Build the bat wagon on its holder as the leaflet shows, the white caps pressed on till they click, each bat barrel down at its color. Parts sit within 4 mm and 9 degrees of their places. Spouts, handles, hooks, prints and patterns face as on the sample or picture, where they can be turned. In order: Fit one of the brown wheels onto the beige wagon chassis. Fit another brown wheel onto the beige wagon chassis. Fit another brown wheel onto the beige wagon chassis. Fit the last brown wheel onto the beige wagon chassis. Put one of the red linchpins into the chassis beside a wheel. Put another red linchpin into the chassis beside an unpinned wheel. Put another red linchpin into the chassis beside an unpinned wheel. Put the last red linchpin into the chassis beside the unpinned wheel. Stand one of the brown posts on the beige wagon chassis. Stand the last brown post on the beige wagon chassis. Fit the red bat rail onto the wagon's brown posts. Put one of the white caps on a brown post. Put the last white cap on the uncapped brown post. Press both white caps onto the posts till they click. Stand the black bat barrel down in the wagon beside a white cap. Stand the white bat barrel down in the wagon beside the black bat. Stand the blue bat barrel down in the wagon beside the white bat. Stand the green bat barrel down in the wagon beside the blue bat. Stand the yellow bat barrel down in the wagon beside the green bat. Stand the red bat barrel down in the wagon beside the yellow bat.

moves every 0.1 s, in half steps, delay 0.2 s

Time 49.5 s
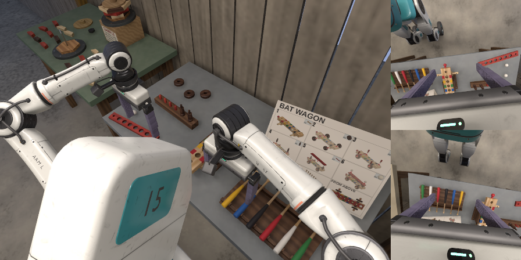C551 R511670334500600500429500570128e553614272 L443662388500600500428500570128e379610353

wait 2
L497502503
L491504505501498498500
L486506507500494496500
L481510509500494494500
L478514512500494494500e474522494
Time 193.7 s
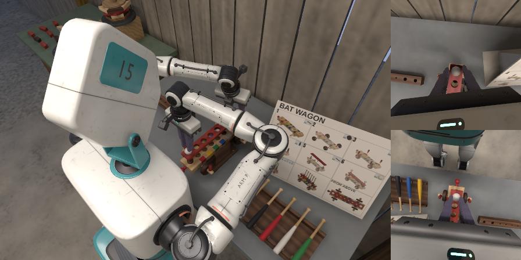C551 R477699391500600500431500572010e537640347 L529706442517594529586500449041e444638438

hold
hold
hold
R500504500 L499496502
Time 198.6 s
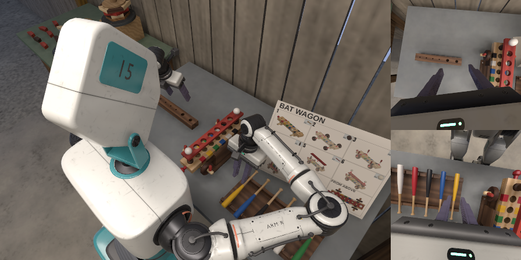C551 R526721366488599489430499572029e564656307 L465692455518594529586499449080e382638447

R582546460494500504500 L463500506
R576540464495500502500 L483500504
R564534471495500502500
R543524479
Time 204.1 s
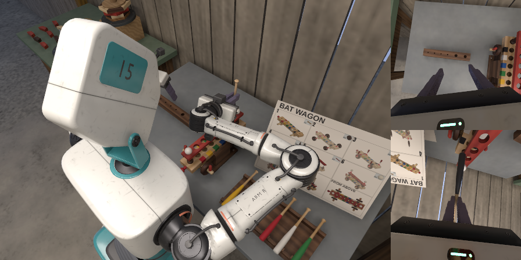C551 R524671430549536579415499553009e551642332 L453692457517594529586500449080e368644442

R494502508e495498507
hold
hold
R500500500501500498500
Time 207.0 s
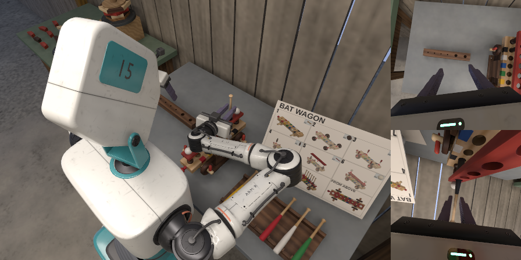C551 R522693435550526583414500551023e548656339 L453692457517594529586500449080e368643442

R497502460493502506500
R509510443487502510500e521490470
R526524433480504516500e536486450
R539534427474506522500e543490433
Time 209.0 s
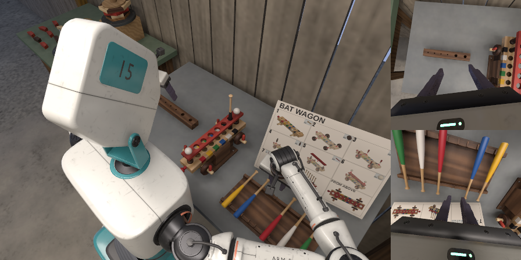C551 R560725360510598519426495567030e564653273 L453692457517594529586500449080e368644442

R546534415469504522500
R542530420472504521500
R528520444475504518500
R514510471479502513500
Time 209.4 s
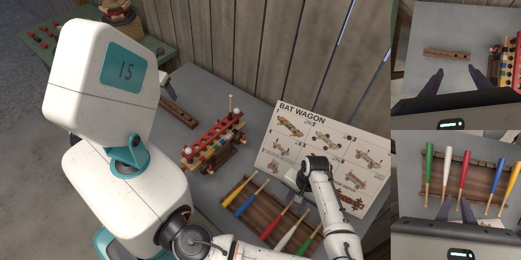C551 R570733341492600496429497570030e563655270 L453692457517594529586500449080e368644442

R505504489
hold
hold
R502500501500500500500
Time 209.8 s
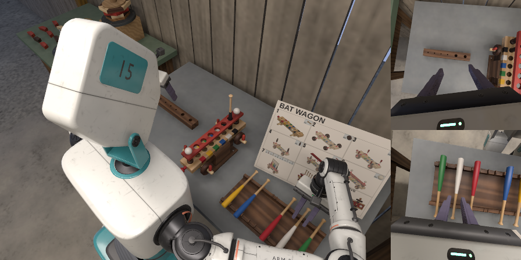C551 R574736333481597482430500572030e564657274 L453692458517594529586500449080e368644442

hold
hold
R500506500
R500516500e502500505
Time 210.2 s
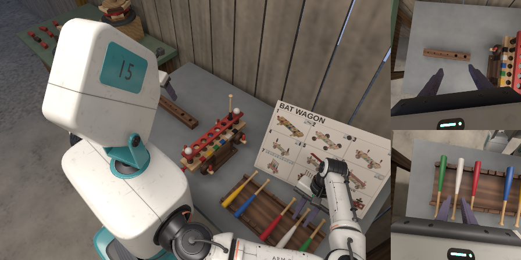C551 R574736332482597482430500572030e564657274 L453692457517594529586500449080e368644442

R500526500e502500505
R500530500
R500526500
R500518500
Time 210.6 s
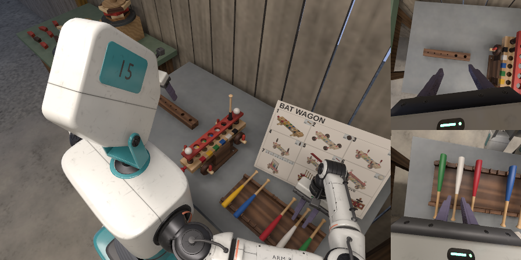C551 R574739332482597482430500572030e565657274 L453692457517594529586500449080e368644442

hold
R500502500
R499500502500500500470
hold
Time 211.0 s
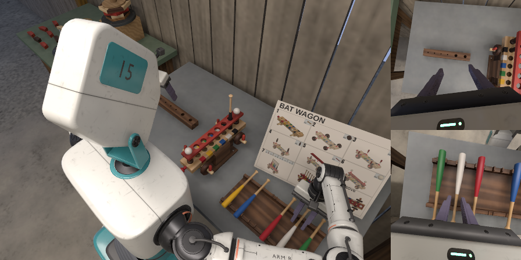C551 R574743332482597482430500572030e565658275 L453692457517594529586500449080e368644442

R500500500
hold
hold
hold
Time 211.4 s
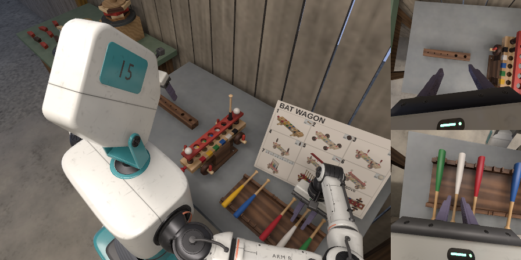C551 R574743333482597482430500572023e565658275 L453692457517594529586500449080e368644442

hold
hold
R500488500
R499476502
R493458512503500497500
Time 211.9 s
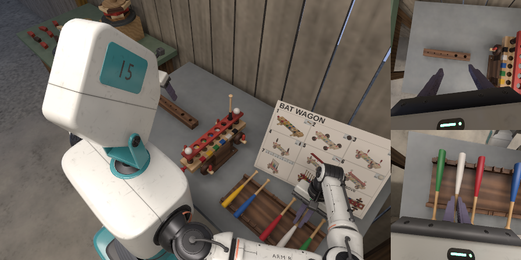C551 R574743332482597482430500572009e565658275 L453692457517594529586500449080e368644442

R485444526509498493500
R472436547517496485500
R460438565523496481500
R453436576527496481500
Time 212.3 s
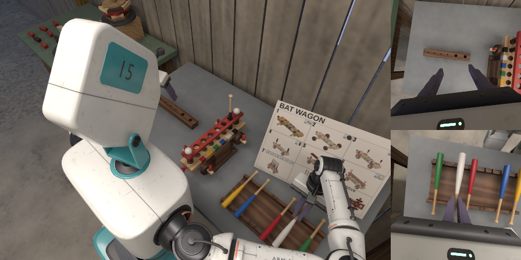C551 R572733337486598487429499571009e564656273 L453692457517594529586500449080e368644442

R454436578530496480500e498472504
R454436578528496479500
R452434578528496479500
R454434578528494479500
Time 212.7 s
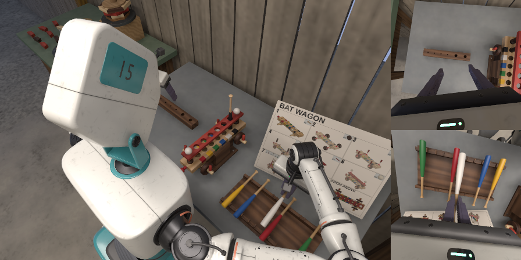C551 R562719353503600507427497568009e564651272 L453692457517594529586500449080e368644442

R454434578531494478500
R453434576531496478500
R453432576528496479500
R454432578528494479500e496464557
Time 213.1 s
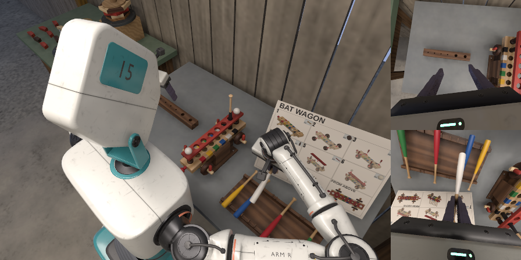C551 R552704370519594529424495565009e564646279 L453692457517594529586500449080e368644442

R454430578529494477500
R453430576529494477500
R451430575528494479500
R451434577528494479500
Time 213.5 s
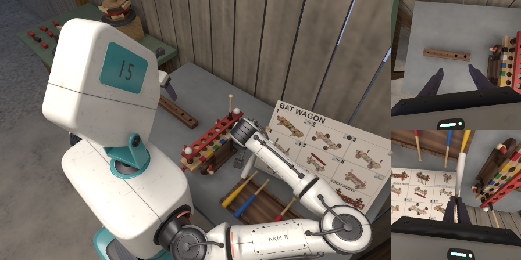C551 R542689387532581549421495561009e564638291 L453692457517594529586500449080e368644442

R451440575529496477500e475468574
R453450576531496478500e468472577
R451462577531494478500e467484579
R449474576529494477500e463496584
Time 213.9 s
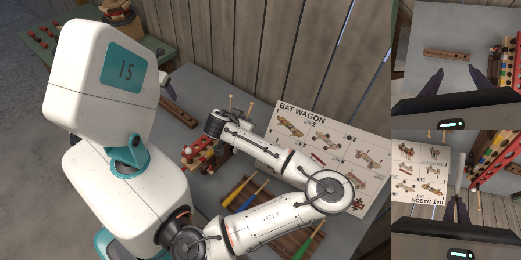C551 R531675404542562566418496557009e559631307 L453692457517594529586500449080e368644442

R449486574529494477500e458504584
R453496567526496478500e458510580
R459502557522496483500e461516568
R470504540516496487500e473514545
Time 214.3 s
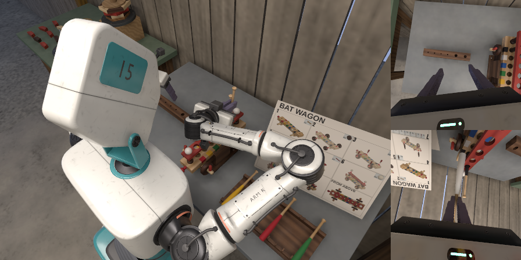C551 R520670420548539578415498553009e551630326 L453692457517594529586500449080e368644442

R484504524509498493500e483510525
R492502510505498498500e491504511
R498502504
hold
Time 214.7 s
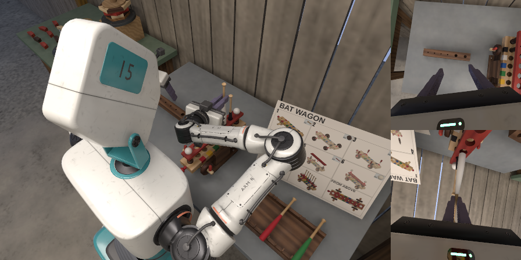C551 R514671428550526583414499552009e544632337 L453692457517594529586500449080e368644442

hold
R500504500
R500510500
R500526500501500498500
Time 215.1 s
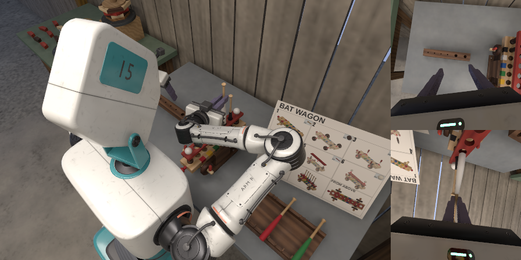C551 R514672428549526583414499551009e544633337 L453692457517594529586500449080e368644442

R500540500
R500550500
R500552500e496524514
R501554498e497524512
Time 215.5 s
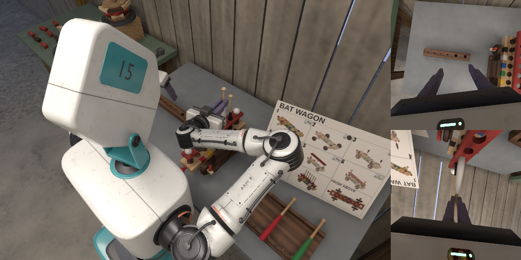C551 R514678428549525583414500551009e544636339 L453692457517594529586500449080e368644442

R499552497e497528512
R498542499e495524511
R500530500
R502516501
